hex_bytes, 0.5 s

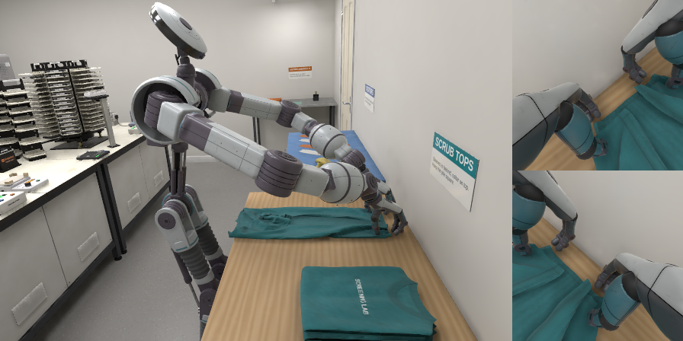R 480 739 1202, 0 100 1, 99 0 10, 50, tips 21 23 153, 30 93 154, 6 93 154. L 504 735 1377, 0 100 -1, -95 0 32, 50, tips 21 -23 153, 30 -93 154, 6 -93 154. Base. Camera 763, -2 35 94, 100 7 0

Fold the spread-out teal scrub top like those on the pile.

7FE800852800800800940800800800800800800800800800803803857800800800941800800800800800800800800800800800800
